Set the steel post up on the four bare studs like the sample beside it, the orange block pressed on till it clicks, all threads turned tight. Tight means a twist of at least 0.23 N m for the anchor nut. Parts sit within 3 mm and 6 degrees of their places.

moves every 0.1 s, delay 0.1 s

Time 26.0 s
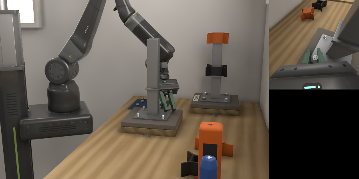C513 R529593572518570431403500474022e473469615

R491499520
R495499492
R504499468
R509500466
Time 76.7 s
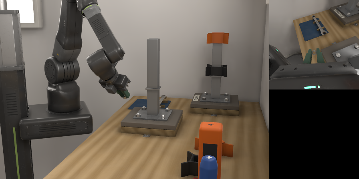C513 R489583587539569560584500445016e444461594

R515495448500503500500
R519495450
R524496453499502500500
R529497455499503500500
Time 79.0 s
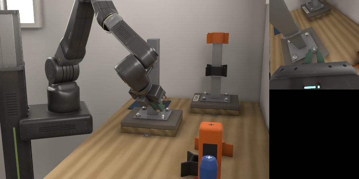C513 R521585549543569557579500439016e462477574

R507511510
R502511505
R500509502
R500508501
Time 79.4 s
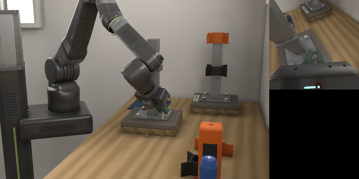C513 R523589552543569557579500439016e464479573

R500507501
R499504501
hold
hold
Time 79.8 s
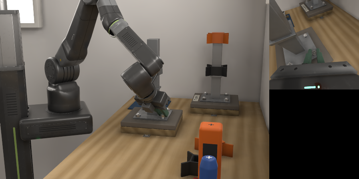C513 R523591552544569557579500439016e465480572

R500501500500500500510
R500501500500500500505
hold
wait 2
R499499501
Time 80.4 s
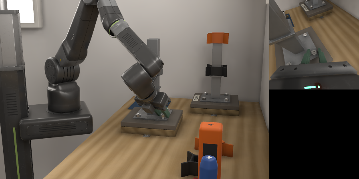C513 R524592552543569558579501439022e465480572

hold
hold
R499500502
R498501504
R494501500
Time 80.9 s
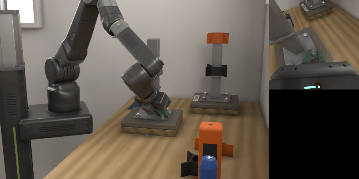C513 R523592553544569557579501439021e465480572

R489500490
R488500486
R495500489
R510500504
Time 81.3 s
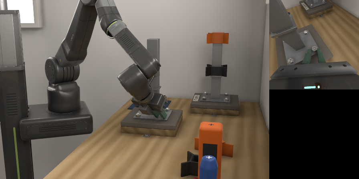C513 R520592549544569557579500439021e464481570

R522500524
R521499531
R510500520
R491500499
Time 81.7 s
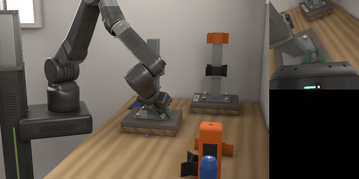C513 R527592557543569558580501440021e467480575

R477499477
R478499471
R488500481
R508499503
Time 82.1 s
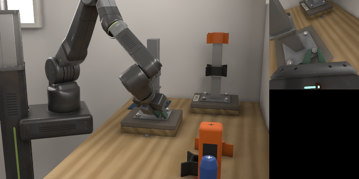C513 R520592549544569558579500439021e464481569

R522500525
R520500530
R510501519
R492499499
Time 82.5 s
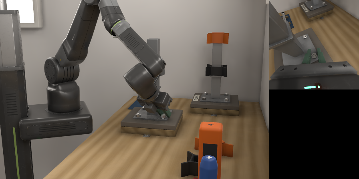C513 R527593557543569558580501439021e467480574

R477498477
R478499472
R490500482
R508499503
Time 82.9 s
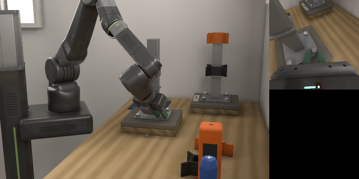C513 R520593549544569557579500439021e464481570

R522500524
R520499530
R510500520
R492500499
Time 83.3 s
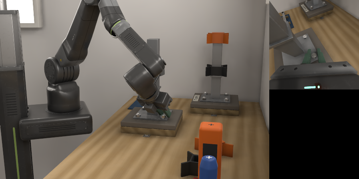C513 R527592557543569558580501440021e467480575

R477499477
R479499472
R489500482
R508499502
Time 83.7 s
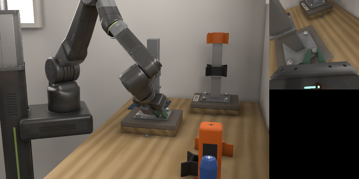C513 R520593549544569557579500439021e464481570

R522500524
R520499530
R510500520
R492500499
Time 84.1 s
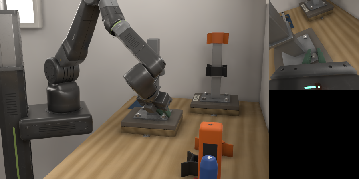C513 R527592557543569558580501440021e467480574

R477499478
R479499472
R489500482
R508499503
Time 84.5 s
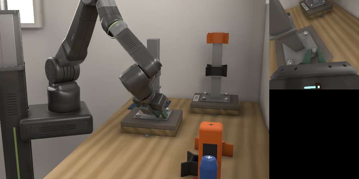C513 R520593549544569557579500439021e464481570

R522500525
R520500530
R509500519
R492500499
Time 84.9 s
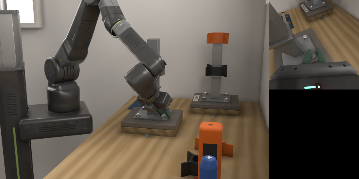C513 R527593557543569558580501440021e467480575

R477499477
R478499471
R489499482
R501499494
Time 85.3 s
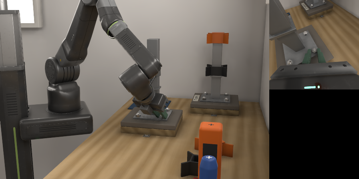C513 R520592548544569558579500439021e464481570

hold
hold
R500499500
hold
R505499508
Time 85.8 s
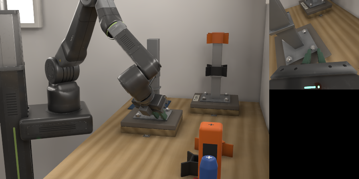C513 R521593548543569558579501439021e465482569

R515499521
R515499524
R506500517
R492500501
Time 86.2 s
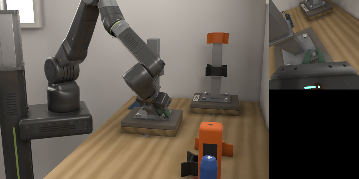C513 R526592555543569558580501439021e467480574

R481499483
R481500477
R491500485
R507499501
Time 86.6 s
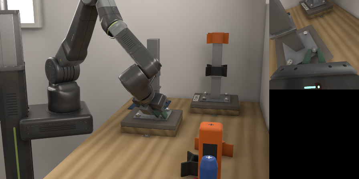C513 R520593549544569557579500439021e464481570

R518500518
R515500524
R507500517
R492500500
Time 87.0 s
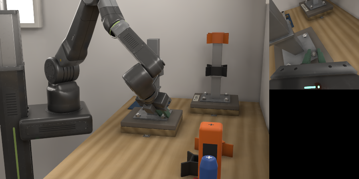C513 R525593556543569558580501439021e467480574

R481499482
R481499477
R492499484
R507499500
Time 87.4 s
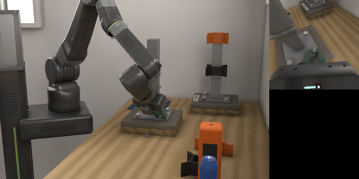C513 R520593549544569558579500439021e464481570

R518500519
R516499524
R511501520
R504504508
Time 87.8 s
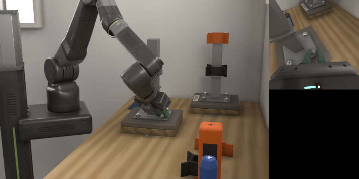C513 R525592554543570557580501440021e467480573

R493501494
R492500491
hold
hold
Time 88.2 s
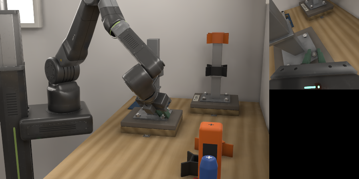C513 R524593553543569558579501439021e466481572

R499499501
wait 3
R499499500
hold
hold
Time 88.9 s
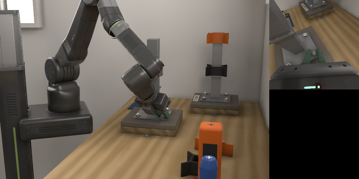C513 R524593553543569558579501439021e466481572

hold
R499499501499500500479
hold
hold
R500499501
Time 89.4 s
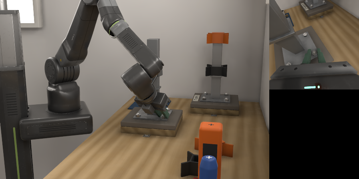C513 R523593553543570557579500439021e466480572

hold
hold
R500499501500503500500
R500499501500509500500
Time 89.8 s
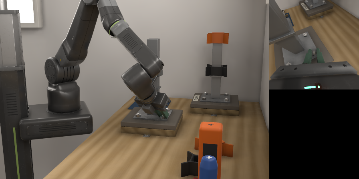C513 R524593553544570556579500438016e465480572

R500499500500514500500
R500499500500516500500
R500499500500517500500
R500499500500517500500
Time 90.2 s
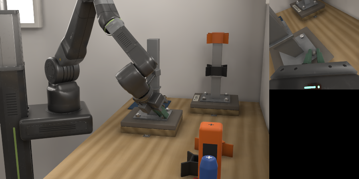C513 R524593552556570544562500421016e462477575

R500499500500514500500
hold
hold
R500499501501502500513
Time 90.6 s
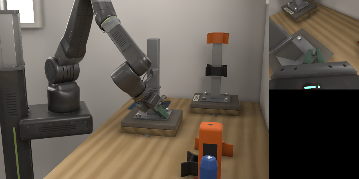C513 R524593552559570540556500417016e460475576

hold
hold
hold
hold
R499500500500501500500
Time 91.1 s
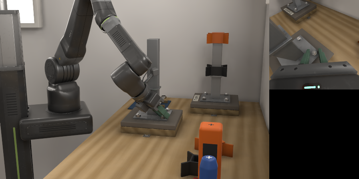C513 R524593552560570540555500416029e460475576

R499499500
R497492499
R495485496500501499500
R495481483500505499500
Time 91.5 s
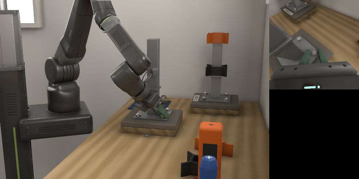C513 R523591552560570539554501416029e458473577

R496480469500509499500
R499482457501512498500
R503485451501514498500
R507489447501517498500
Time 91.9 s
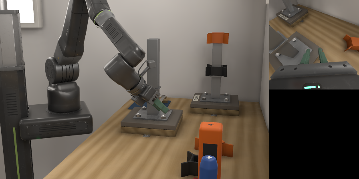C513 R522583536567568531541500409029e454473574

R508491447501518497500
R509493449500518497500
R509495450500518497500
R510497450500519497500
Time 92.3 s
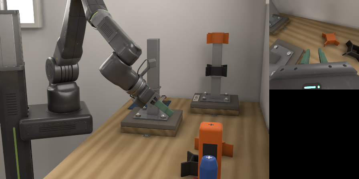C513 R526579513575565513516501401029e453477568

R510498449499519497500
R511500448499518497500
R512502447499518497500
R513505447499518497500
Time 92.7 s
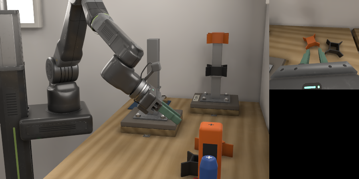C513 R531579490578562491489501401029e456484561

R514508451499516497500
R514514461499512498500
R512516474499509499500
R507510488
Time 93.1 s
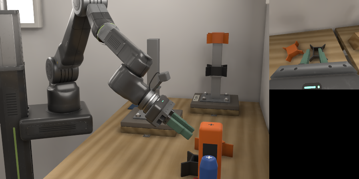C513 R537584471577559475468501405029e461493554

hold
R499500501
hold
hold
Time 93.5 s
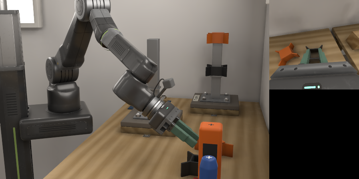C513 R538586469576559473466501406029e462494553

hold
R500499501500500500540
R500499501500500500540
R500499501499500500540
R500499501499500500540
R499499501500500500520
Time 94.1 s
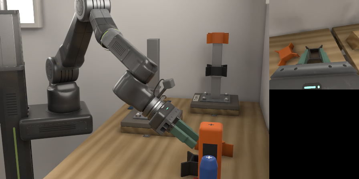C513 R538586469576558472466500406069e462494554

hold
R502504500
R508512498
R512521497
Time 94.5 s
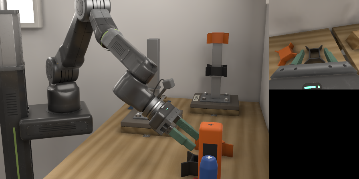C513 R539587468576559472466500406070e463496552

R511526497
R507524499
R504517500
R501510501
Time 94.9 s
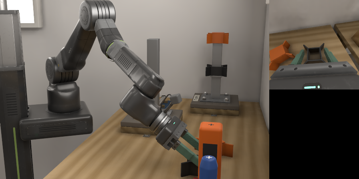C513 R543598467576559472466500406070e467503549

hold
hold
hold
R500499501500500499460
